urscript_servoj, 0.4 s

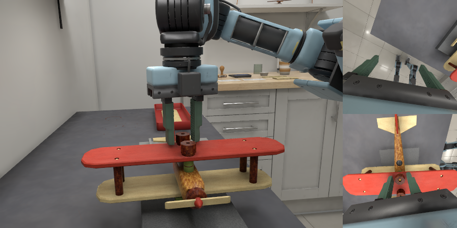R joints 147 33 -108 96 -70 85 153, 532 -166 143, 0 -1 -100, -100 7 0, 36. L joints 145 41 -90 112 -68 97 -108, 445 169 202, 0 0 -100, 0 -100 0, 110. Torso joints 324. Base. Camera 713 254 288, -35 -91 -22, -93 36 -3
servoj([2.5701, 0.5840, -1.8800, 1.6822, -1.2301, 1.4818, 2.6695]) # right
rq_move(172) # right
servoj([2.5344, 0.7243, -1.5669, 1.9632, -1.1944, 1.6985, -1.8764]) # left
rq_move(0) # left
set_torso([0.324])
set_base([0.000, 0.000, 0.0000])

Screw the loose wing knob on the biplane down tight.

servoj([2.6138, 0.5868, -1.8507, 1.6803, -1.1908, 1.5333, 2.6736]) # right
rq_move(140) # right
